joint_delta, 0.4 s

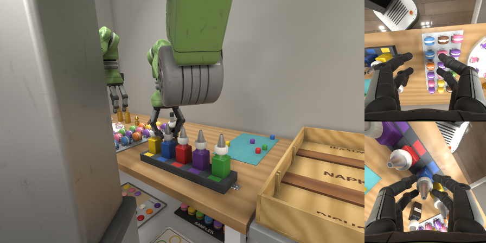R joints -17 -54 72 90 127 139 37, 320 -124 973, 0 0 -100, -30 95 0, 30, tips 18 -23 146, 18 23 146, -18 22 146, -18 -22 146. L joints -15 -29 84 61 113 156 -3, 435 101 1046, 0 0 -100, 66 75 0, 52, tips 19 34 146, 18 -34 146, -18 -34 146, -18 34 146. Torso joints 825. Base. Camera -285 -227 1170, 96 8 -25, 7 -100 -4

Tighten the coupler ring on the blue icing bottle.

R499503497500502497497496t500503500i500496500m500497500r500503500 L500500500500500500500501t500501500i500500500m500500500r500501500 B500500500
